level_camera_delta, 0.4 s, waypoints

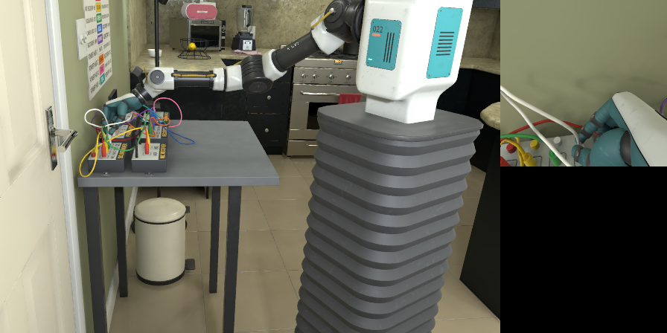R -416 400 1355, -16 79 -59, -96 0 27, 0, tips 15 38 124, 16 54 125, 6 44 72, -10 40 64, -21 39 57. Base. Camera 1338, 2 34 94, 100 -6 0

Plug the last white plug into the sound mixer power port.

R500502500500500500500t503522491i504478490m500500495r500500495l500500497 B500501500
